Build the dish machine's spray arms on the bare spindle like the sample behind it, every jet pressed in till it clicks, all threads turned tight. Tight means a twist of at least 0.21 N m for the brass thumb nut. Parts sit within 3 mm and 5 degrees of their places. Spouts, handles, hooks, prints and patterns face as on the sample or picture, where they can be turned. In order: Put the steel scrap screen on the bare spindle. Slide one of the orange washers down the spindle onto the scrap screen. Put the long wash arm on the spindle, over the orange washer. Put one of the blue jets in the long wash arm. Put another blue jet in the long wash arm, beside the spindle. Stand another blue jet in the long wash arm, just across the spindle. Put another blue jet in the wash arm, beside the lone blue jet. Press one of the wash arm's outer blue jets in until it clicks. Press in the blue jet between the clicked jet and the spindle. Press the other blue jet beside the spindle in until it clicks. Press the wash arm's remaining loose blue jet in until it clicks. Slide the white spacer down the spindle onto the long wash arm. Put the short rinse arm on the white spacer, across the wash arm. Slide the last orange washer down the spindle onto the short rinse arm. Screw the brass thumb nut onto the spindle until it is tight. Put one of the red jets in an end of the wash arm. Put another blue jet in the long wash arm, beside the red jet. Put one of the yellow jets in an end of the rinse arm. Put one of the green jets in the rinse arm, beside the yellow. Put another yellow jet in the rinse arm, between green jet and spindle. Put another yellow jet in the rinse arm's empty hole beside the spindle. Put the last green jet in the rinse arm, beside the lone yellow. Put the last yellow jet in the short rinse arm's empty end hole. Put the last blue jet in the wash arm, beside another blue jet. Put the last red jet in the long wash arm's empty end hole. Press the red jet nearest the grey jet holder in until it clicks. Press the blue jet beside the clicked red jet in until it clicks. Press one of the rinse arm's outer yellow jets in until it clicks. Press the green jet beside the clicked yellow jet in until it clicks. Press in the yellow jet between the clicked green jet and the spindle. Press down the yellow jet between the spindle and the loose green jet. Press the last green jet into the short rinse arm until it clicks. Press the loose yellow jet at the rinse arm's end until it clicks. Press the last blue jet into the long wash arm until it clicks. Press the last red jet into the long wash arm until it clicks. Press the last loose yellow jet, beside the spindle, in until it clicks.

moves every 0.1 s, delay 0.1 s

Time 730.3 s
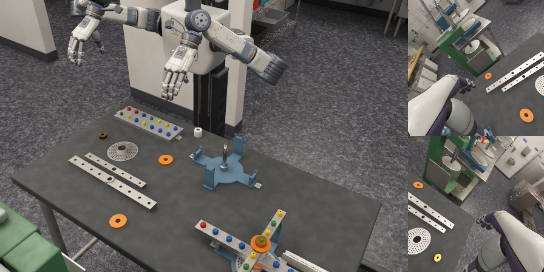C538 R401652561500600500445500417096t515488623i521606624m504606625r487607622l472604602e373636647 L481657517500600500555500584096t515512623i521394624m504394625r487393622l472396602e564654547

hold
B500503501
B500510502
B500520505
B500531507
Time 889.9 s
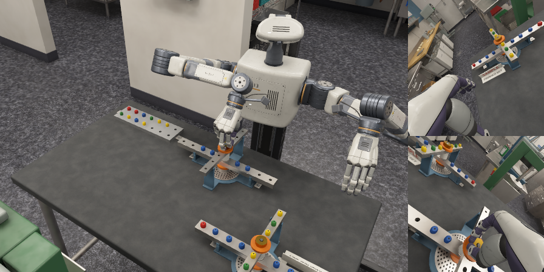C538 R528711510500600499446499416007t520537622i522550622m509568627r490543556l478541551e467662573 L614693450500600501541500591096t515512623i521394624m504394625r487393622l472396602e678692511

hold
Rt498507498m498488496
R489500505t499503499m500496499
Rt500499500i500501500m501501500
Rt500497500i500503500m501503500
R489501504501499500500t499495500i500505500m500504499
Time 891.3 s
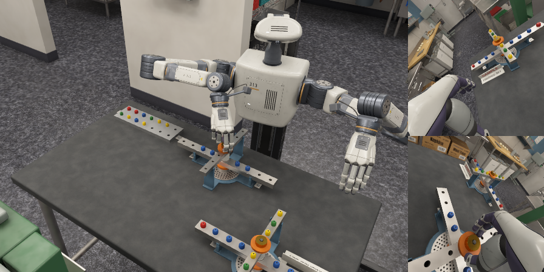C538 R525712512499600500521500402042t516520625i524580626m506575626r490541564l478540557e453674584 L613692451500600500541500591096t515512623i521394624m504394625r487393622l472396602e678692511

R499500500500497500500t500499500r500500502l501500501
hold
hold
Rl500499501
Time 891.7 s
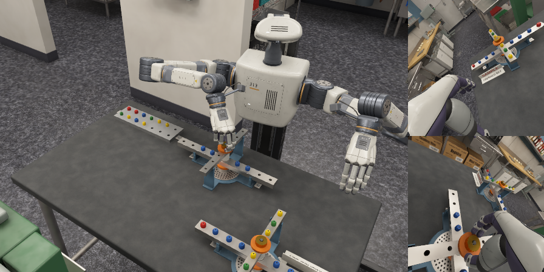C538 R525712511499600500533500406040t515519625i524574626m507575626r490541566l479540559e452676585 L613692451500600500541500591096t515512623i521394624m504394625r487393622l472396602e678692511

Rt500505500i500494500m500494500
hold
Rt500505500i500494500m500494500
Rt500505500i500494500m500494500
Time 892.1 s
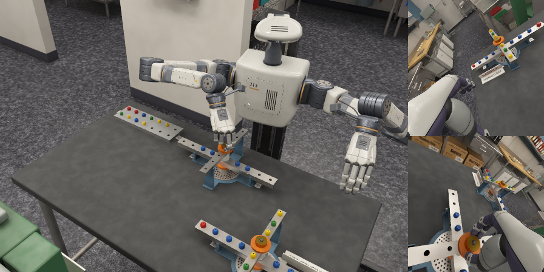C538 R525712511499600500533500406031t515523625i524569626m506570626r490541566l479539560e452676585 L613692451500600500541500591096t515512623i521394624m504394625r487393622l472396602e678692511

Rt500505500i500494500m500494500
Rt499505500i500499500m500499500
Rt500505499i499496499m500496498
Rt501517495i498490497m499491496r500500497l500501498
Rt503527490i498484495m499485494l501500497
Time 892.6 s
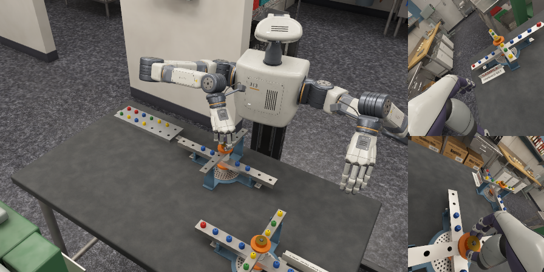C538 R525712511499600500533500406023t515528624i524566626m506567626r490541565l478539559e452676585 L613692451500600500541500591096t515512623i521394624m504394625r487393622l472396602e678692511

Rt503530488i498482494m499483493r500500497
R500500500500504500500t503530488m499483493r500500497l501501497
R500501500500512500500i497483494r500500497l501500497
R500501500500519500500r500500497
R500501500500523500500r500500497l500500498
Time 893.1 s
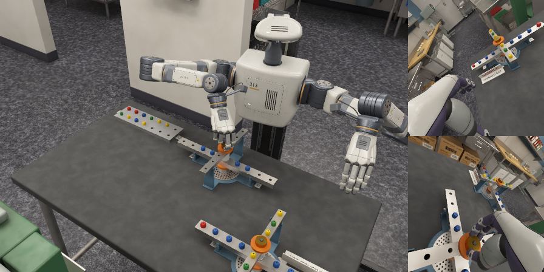C538 R525712511500600500525500403022t514528624i524564625m505566626r490541561l479539555e452675584 L613692451500600500541500591096t515512623i521394624m504394625r487393622l472396602e678692511

R499501500500524500500
R499500500500524500500t508529489m501482493r500501497l500501498
R498500500500524501500e513484491
R498500500500524501500t512529489l500501498
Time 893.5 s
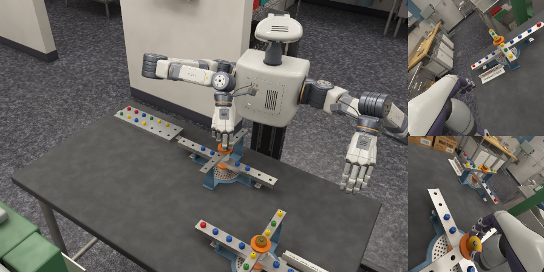C538 R526712511500600500495500400020t508529623i525563625m506567626r491541558l479540553e455671581 L613692451500600500541500591096t515512623i521394624m504394625r487393622l472396602e678692511

R498500500500524501500t514529489m499481492r499501498
R499500501500523500500
R500500501500523500500t516529488i496483494m498483492r499501499l500501499
R501500501500523500500e518486488
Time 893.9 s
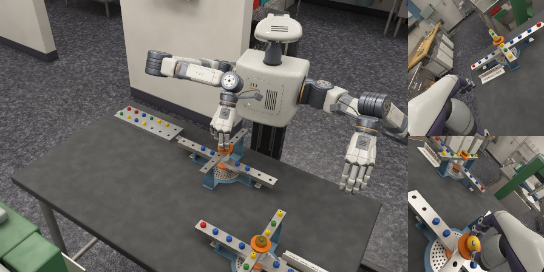C538 R525712511500600499466499406019t507530623i525564625m508565625r490542556l479541551e460666578 L612692451500600500541500591096t515512623i521394624m504394625r487393622l472396602e678692511

R501500501501524500500t519530488r500501499
R501500501501524500500
R501500501501524500500t522530488
R501500501500524500500
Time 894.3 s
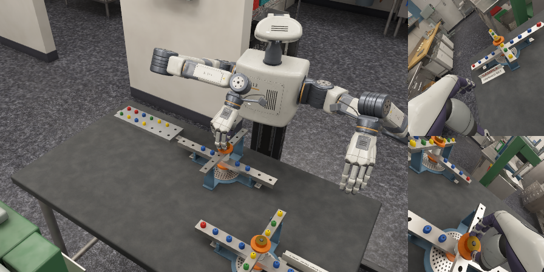C538 R525712511500600500440500420019t505530623i525563625m508565625r490543556l478542551e466662573 L612692451500600500541500591096t515512623i521394624m504394625r487393622l472396602e678692511

R501500501500520500500t524530487m497483492
R503500501500512500500i496481493m498486493
Rm499492497
Ri497480492m499495498
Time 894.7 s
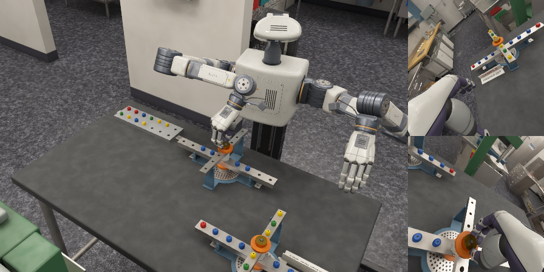C538 R523712513499600499424499435014t510532623i523565626m506557622r490543556l478542551e471660570 L612692452500600500541500591096t515512623i521394624m504394625r487393622l472396602e678692511

hold
R506500496500501499500e506496499
R506500496500508499500e512489498
R506500496500515499500t519527488i497478492m501497499e520482497
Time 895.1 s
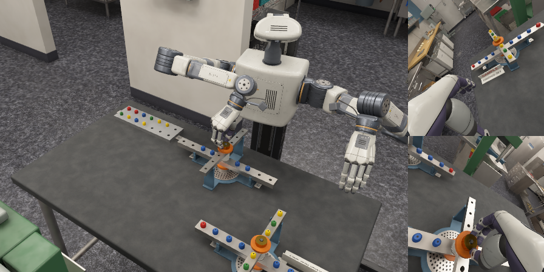C538 R524712513499600500424499436013t510532623i523565625m505556622r490543556l478542551e471660570 L612692452500600500541500591096t515512623i521394624m504394625r487393622l472396602e678692511

R506499495500520500500e525478496
R506499495500522500500e528477497
R506499495500522500500t509525490i498483494m500494497e528478497
R506499495500521499500e527480498
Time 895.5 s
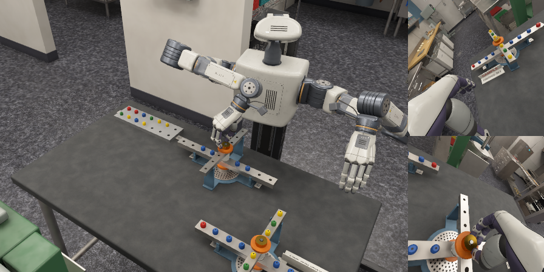C538 R524712513498600500410499456011t507534622i523565626m506555622r490543555l478542551e479652569 L612692452500600500541500591096t515512623i521394624m504394625r487393622l472396602e678692511

R506499494500514499500t510526490i498480494m500493497e519487498
hold
hold
hold
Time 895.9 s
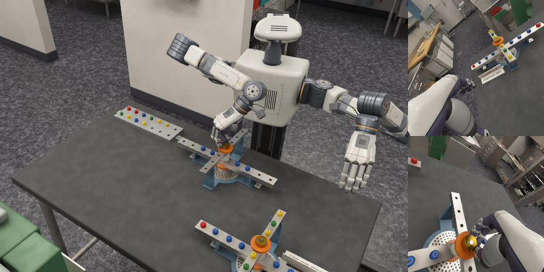C538 R524712513499600500404499472003t504541620i524564626m506554622r490543555l478542551e485647569 L612692452500600500541500591096t515512623i521394624m504394625r487393622l472396602e678692511

hold
Rt510515495i497484495m499492497
Rt507505500i498498500m499489490r500500501
Rt509479507i496520503m499486476r500500503l500499501
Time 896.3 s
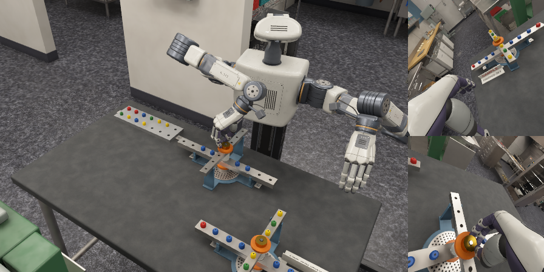C538 R524712513498600500404499472003t504540620i524563626m506554622r490543556l478542551e485647569 L612692452500600500541500591096t515512623i521394624m504394625r487393622l472396602e678692511

Rt503460505i494535500m499489463r500499503l500499503
Rt503456502i494539498m498490461r500499506l501498506
Rt508469498i495526495m501500473r500499504l501498507
Rt508481496i497512496
